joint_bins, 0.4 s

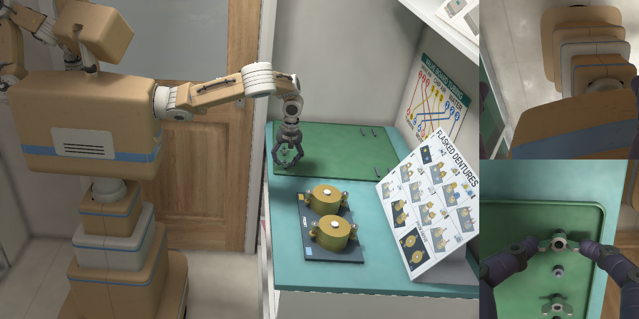R joints 38 128 -66 104 -59 23 -10, 100 -651 38, 0 0 -100, 0 100 0, 35, tips 0 -26 146, 0 25 146. L joints 139 19 -80 140 -65 45 -44, 185 129 172, 0 0 -100, 0 -100 0, 126, tips 0 75 146, 0 -74 147. Torso joints 434. Base. Camera -1135 -532 895, 82 4 -57, 7 -100 4

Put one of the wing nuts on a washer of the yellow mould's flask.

123 138 142 127 119 140 125 40 128 128 128 128 128 127 128 128 128 128 128 128 128 255 128 128 128 128 128 128 128 128 128 128
